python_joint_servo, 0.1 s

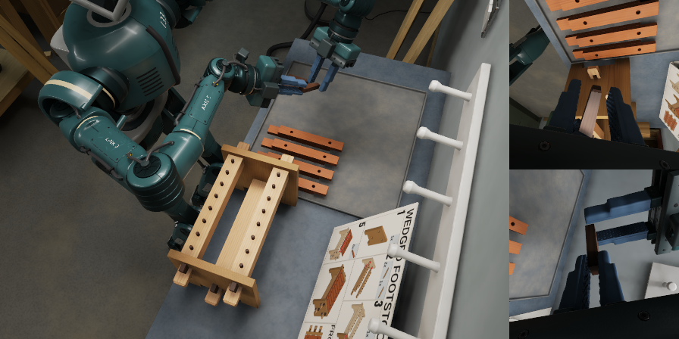R joints 103 25 -97 124 36 -62 -19, 467 59 1110, 73 51 -46, 24 44 87, 11. L joints 85 31 -65 75 109 -102 112, 500 110 1087, -23 -43 -87, 88 -47 0, 30. Torso joints 401. Base. Camera 663 -594 1863, -24 46 -86, 93 37 -7
right.servo_j([1.806, 0.443, -1.692, 2.161, 0.633, -1.084, -0.331])
right.gripper.move(0.011)
left.servo_j([1.492, 0.537, -1.128, 1.312, 1.905, -1.781, 1.959])
left.gripper.move(0.030)
torso.move(0.401)
base.move(0.000, 0.000, 0.000)

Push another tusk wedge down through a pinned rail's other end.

right.servo_j([1.886, 0.469, -1.678, 2.200, 0.780, -1.169, -0.316])
right.gripper.move(0.000)
left.servo_j([1.462, 0.622, -1.127, 1.365, 1.878, -1.814, 1.809])
